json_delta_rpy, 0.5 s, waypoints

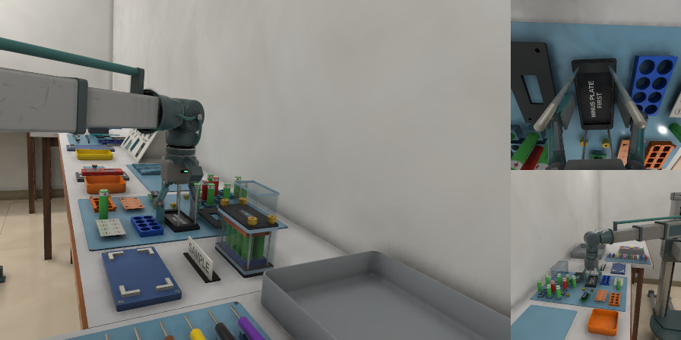R 429 -626 816, 0 0 -100, -6 100 0, 67. Base. Camera -307 -379 1086, 84 -50 -19, -50 -86 9

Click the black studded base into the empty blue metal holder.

{"arm": {"position": {"x": -0.7, "y": 0.2, "z": 1.5}, "grip": 0.50}, "base": {"forward": -0.2, "left": 0.0, "turn_left": 0.0}}
